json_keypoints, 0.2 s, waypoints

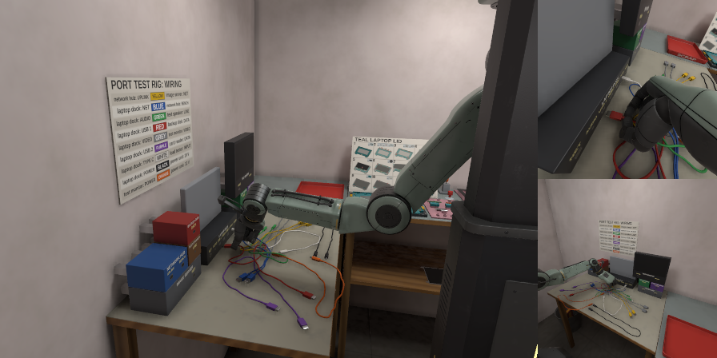R 249 664 19, -6 38 -92, 100 0 -7, 0, tips 22 45 129, 25 64 131, 8 54 76, -13 51 68. Base. Camera -743 310 545, 94 23 -27, 24 -97 1
{"arm": {"points": [257.1, 618.0, 129.1, 239.5, 664.1, 19.2, 259.4, 664.2, 17.9], "thumb": [22.3, 45.5, 129.0], "index": [25.3, 63.7, 131.2], "middle": [8.2, 54.4, 75.6], "ring": [-13.4, 51.3, 67.8]}, "base": [0.0, 0.0, 0.000]}

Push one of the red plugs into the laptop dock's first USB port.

{"arm": {"points": [256.4, 610.6, 124.4, 239.9, 664.7, 18.1, 259.9, 664.7, 16.9], "thumb": [22.9, 50.5, 126.4], "index": [26.2, 58.6, 128.1], "middle": [8.2, 54.5, 75.6], "ring": [-13.3, 50.5, 68.2]}}
